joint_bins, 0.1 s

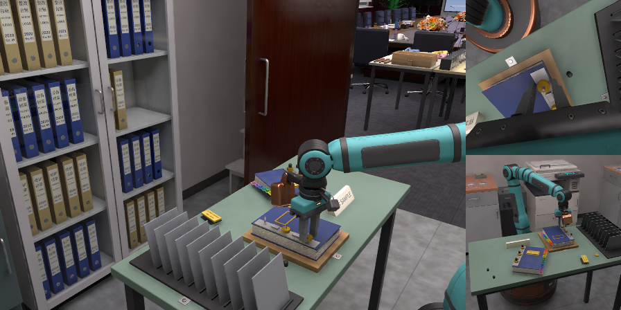R joints -42 -19 120 0 79 40, 358 266 78, 0 0 -100, -3 100 0, 32. Base. Camera -248 1011 695, 72 -58 -38, -62 -78 0

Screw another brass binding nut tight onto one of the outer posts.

128 128 128 128 128 86 74 128 128 128
